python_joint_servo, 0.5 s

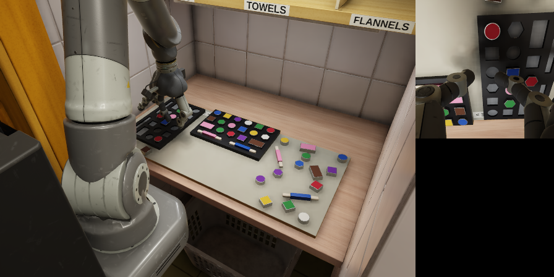R joints -24 19 2 119 -14 49 -69, 466 204 75, 0 0 -100, 12 99 0, 31, tips 0 -28 176, 30 123 158, 0 26 178, -30 123 158. Torso joints 728. Camera -145 -361 647, 64 45 -63, 55 -83 -4
arm.servo_j([-0.426, 0.327, 0.041, 2.083, -0.238, 0.852, -1.199])
arm.gripper.move(0.031)
arm.move_thumb(0.000, -0.028, 0.176)
arm.move_index(0.030, 0.123, 0.158)
arm.move_middle(0.000, 0.026, 0.178)
arm.move_ring(-0.030, 0.123, 0.158)
torso.move(0.728)

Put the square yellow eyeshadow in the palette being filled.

arm.servo_j([-0.265, 0.176, -0.033, 2.299, -0.191, 0.771, -1.276])
arm.gripper.move(0.032)
arm.move_thumb(0.000, -0.029, 0.176)
arm.move_index(0.030, 0.125, 0.157)
arm.move_ring(-0.030, 0.125, 0.157)
